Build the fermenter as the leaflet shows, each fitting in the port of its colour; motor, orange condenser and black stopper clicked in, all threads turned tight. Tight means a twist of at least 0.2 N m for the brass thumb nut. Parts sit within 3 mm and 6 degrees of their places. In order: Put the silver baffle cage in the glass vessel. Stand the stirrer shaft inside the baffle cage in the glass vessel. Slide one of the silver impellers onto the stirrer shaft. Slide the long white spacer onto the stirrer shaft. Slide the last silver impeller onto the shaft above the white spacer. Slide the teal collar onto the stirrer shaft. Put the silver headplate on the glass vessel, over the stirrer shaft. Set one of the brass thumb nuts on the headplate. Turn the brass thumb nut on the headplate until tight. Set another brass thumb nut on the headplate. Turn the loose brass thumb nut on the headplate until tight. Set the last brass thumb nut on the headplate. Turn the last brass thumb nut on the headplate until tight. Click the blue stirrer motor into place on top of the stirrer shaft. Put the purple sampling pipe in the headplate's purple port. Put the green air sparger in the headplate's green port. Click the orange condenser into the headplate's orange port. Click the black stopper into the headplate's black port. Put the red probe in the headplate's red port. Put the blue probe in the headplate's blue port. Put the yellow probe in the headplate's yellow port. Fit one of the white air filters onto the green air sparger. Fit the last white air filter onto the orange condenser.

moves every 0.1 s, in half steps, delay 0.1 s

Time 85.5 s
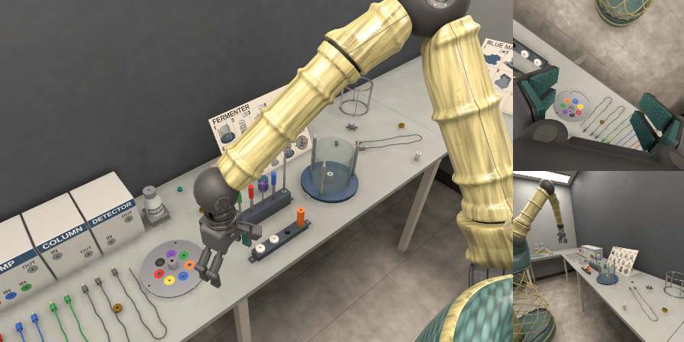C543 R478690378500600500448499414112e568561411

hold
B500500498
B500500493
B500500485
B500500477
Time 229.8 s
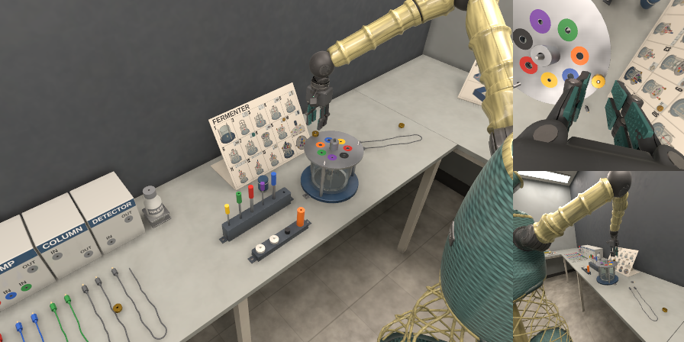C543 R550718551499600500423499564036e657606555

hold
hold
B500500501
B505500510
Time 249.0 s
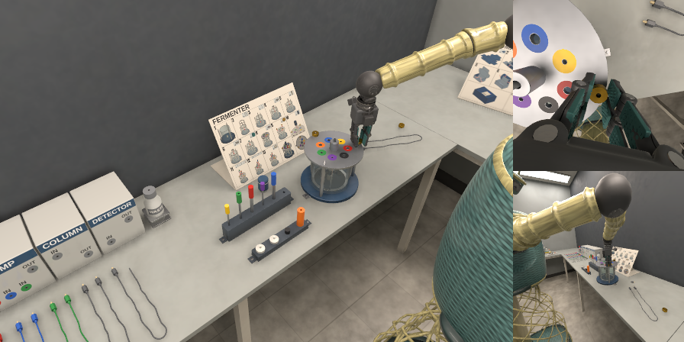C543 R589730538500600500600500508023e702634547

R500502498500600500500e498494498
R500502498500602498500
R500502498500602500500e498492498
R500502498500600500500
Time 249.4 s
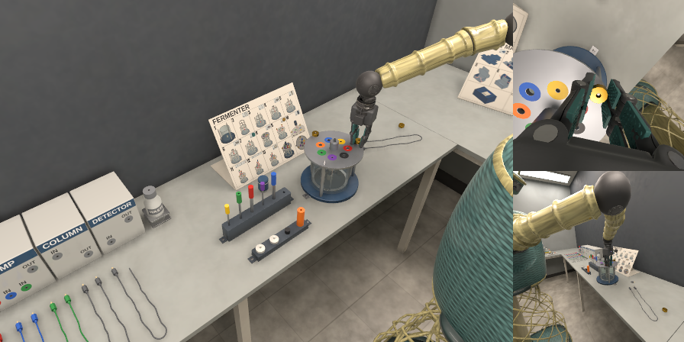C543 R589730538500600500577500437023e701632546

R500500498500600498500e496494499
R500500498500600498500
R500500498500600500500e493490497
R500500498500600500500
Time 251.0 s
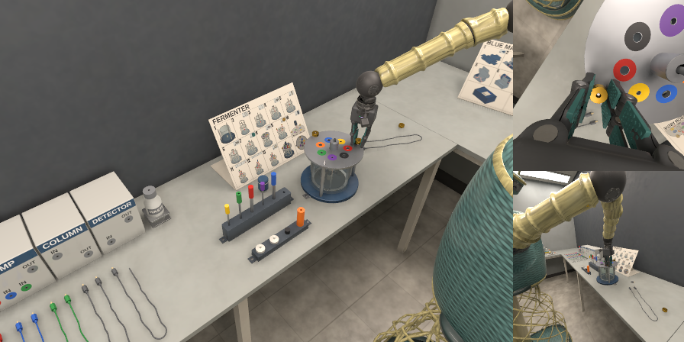C543 R589730538499600500414500551022e697620543

hold
hold
R500500498500500498513
hold
hold
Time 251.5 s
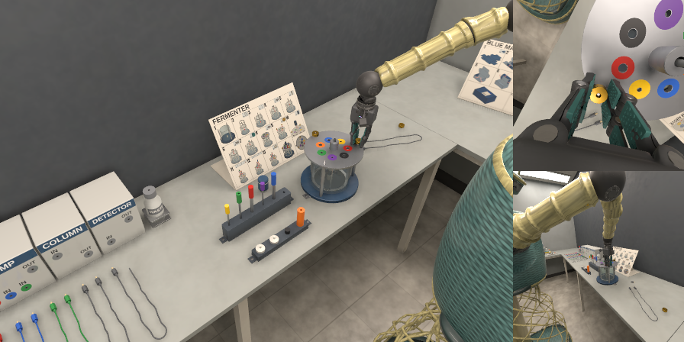C543 R589730538500600500416500554023e696620543

hold
R500498500500476500500e505510503
R498500500500434502500
R500500500500406502500e511520506
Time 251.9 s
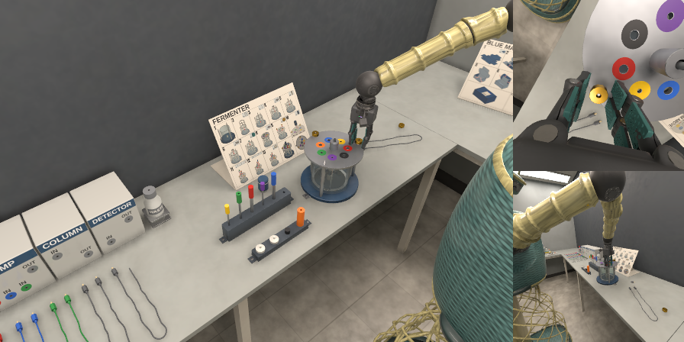C543 R589730538500600500412500548036e696620543

R500498498500398500500
R500500498500396500500e505518505
R498500498500396500500
R498500500500398500500e505518505
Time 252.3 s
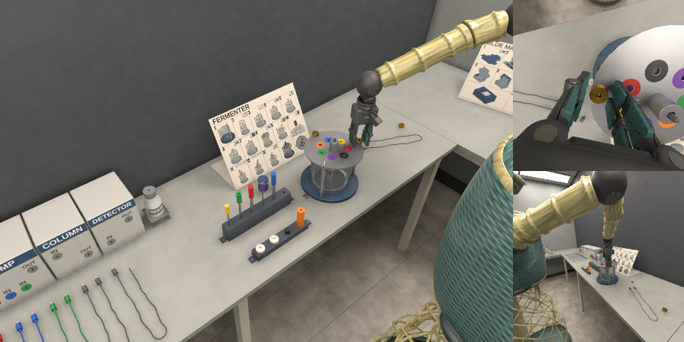C543 R589730538500600500403500475036e698624544

R500498500500398500500
R502500500500396500500e509516504
R500500498500396500500
R498500498500396500500e501516504
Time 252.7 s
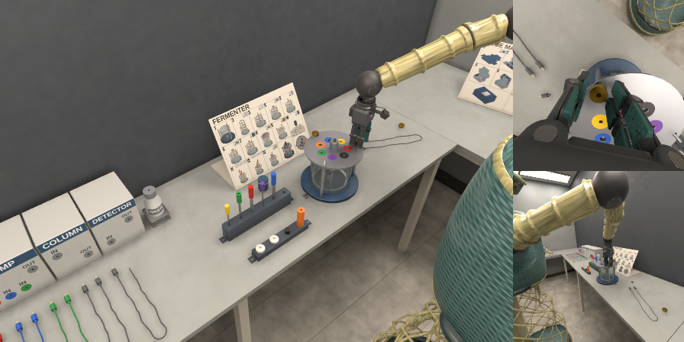C543 R589730538500600500450500414036e699627545

R498498498500396500500
R500500500500396500500e505514503
R500500498500396500500
R500500498498398500500e505514503
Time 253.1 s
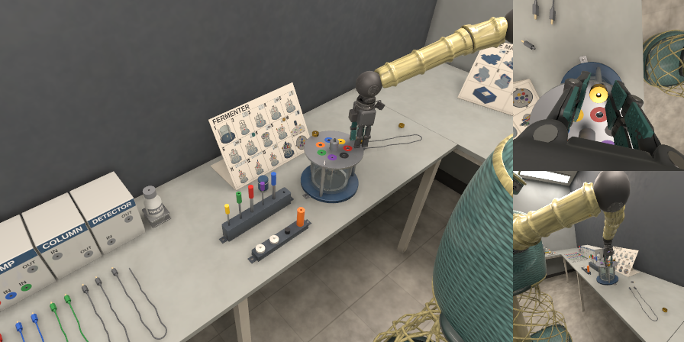C543 R589730538500600500527500404036e700630546

R498498500500400500500
R500500500500402500500e505512503
R500500498500402500500
R500502498500402500500e505514503
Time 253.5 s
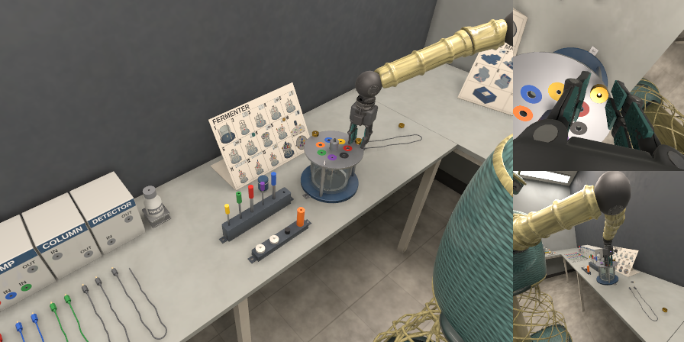C543 R588730538500600500586500449036e701632546

R500500500500402500500
R500500500498402500500e504510501
R500498498498402500500e502512502
R500500498500410500500
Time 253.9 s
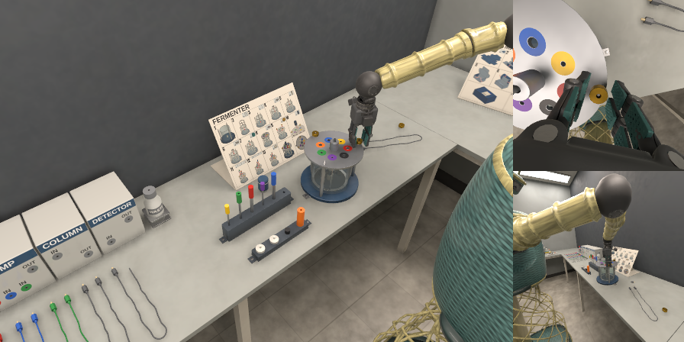C543 R589730538500600500598500522036e702634547

R500500498500446500500
hold
hold
R500498500500500500464
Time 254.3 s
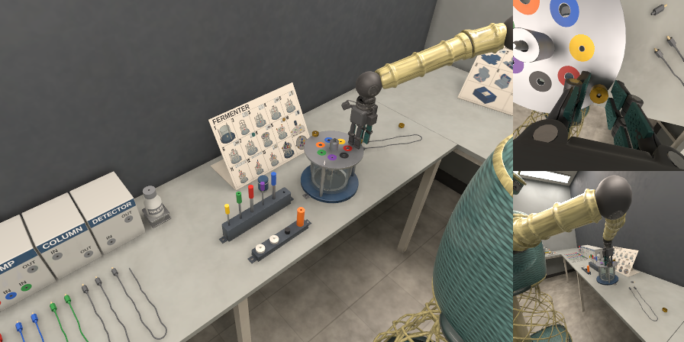C543 R589730538500600500580500560036e702635547

hold
hold
hold
R498500498500510500500
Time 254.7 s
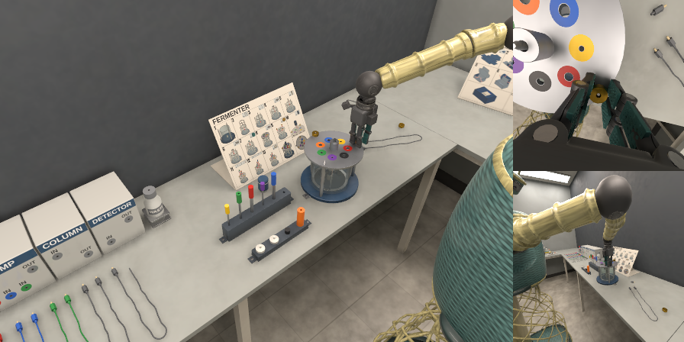C543 R589730538500600500580500560023e702635547

R498500498500546500500e498502500
R500500498502582500500
R500500498502598500500e498492498
R500500498502600500500
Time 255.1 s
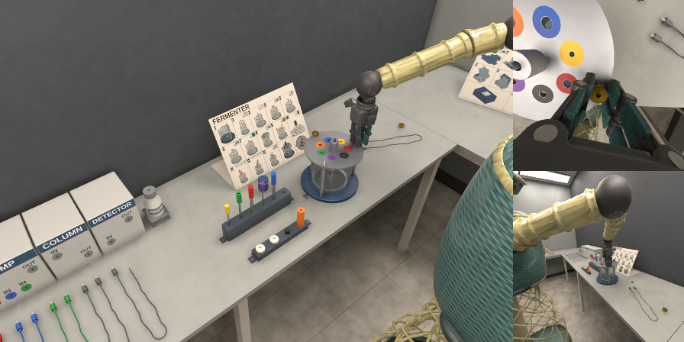C543 R589730538500600500595500531022e702634547

R500500498502598500500e496494499
R500500498500598500500
R500500498500598500500e498492498
R500500498502598498500
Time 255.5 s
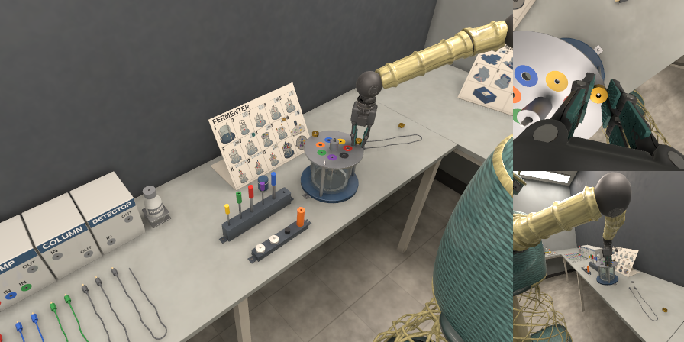C543 R589730538500600500590500457022e701633546

R500500498500598500500e498494498
R500500498500600500500
R500500498500600498500e491490498
R500500498500602498500e496492499
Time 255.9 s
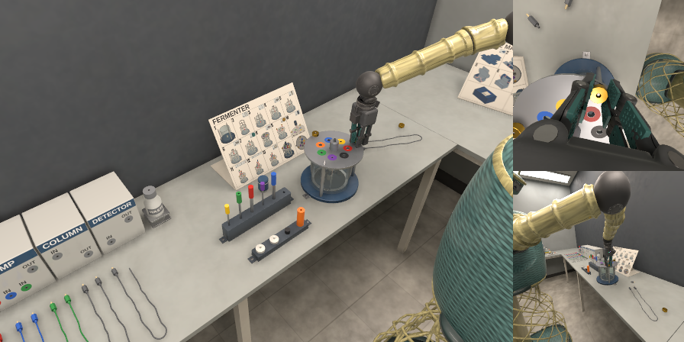C543 R589730538500600500537500407022e700630546

R500500498500604500500
R500500498500604500500e495488497
R500498498500604498500
R500498498500604500500e495490497
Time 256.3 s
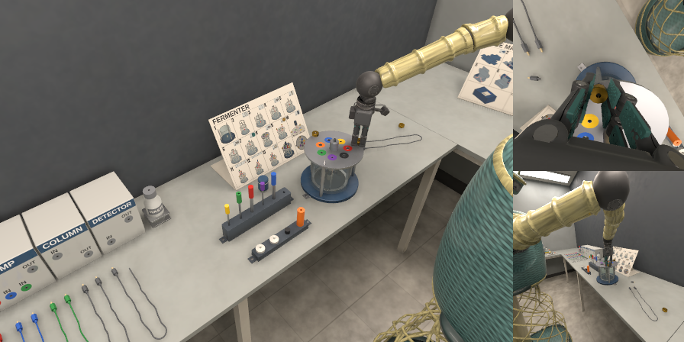C543 R589730538500600500460500408022e699628545

R500498498500602500500
R500498498500602498500e495486497
R500498498500604498500
R500498498500604500500e493484495
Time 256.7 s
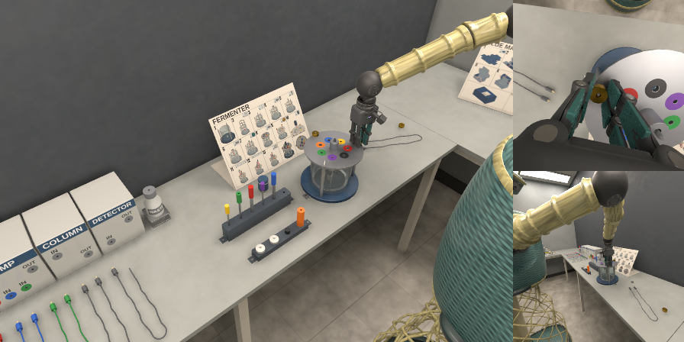C543 R589730538500600500407500463022e698625545

R500498498502604500500e493486495
R500498498500604498500
R500498500500576498500e493486495
R500498498500534500500
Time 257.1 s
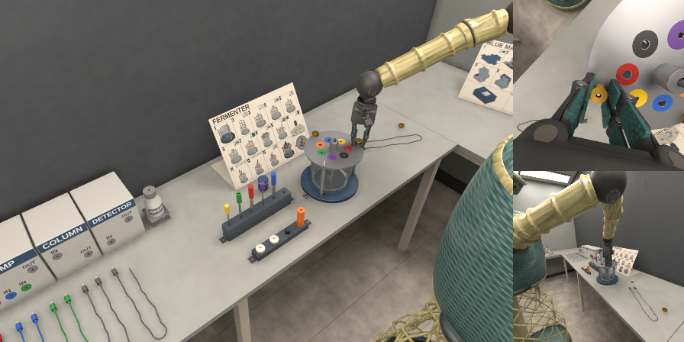C543 R589730538499600500409500541022e697621543

hold
hold
R500498498500500498514
hold
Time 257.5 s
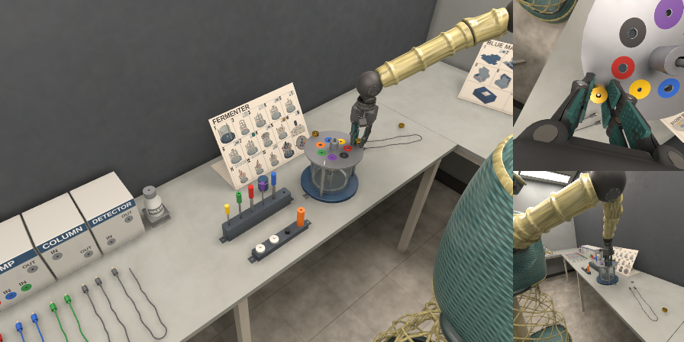C543 R589730538499600500416500554022e697620543

hold
hold
R500500500500490500500
R498500500500450500500e503508503
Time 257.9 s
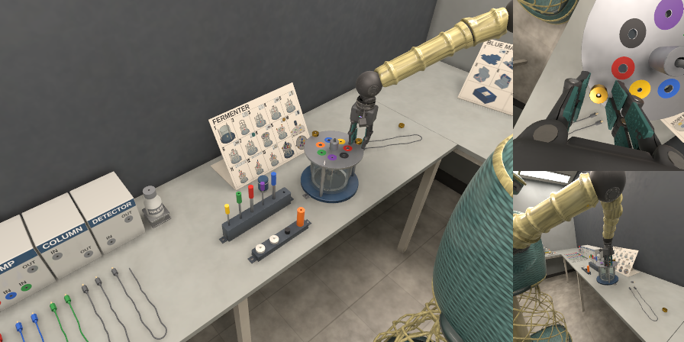C543 R589730538500600500416500554036e696620543

R498500500500414500500e508518507
R500500500500400500500
R502500500500396500500e507518505
R500500498500396500500
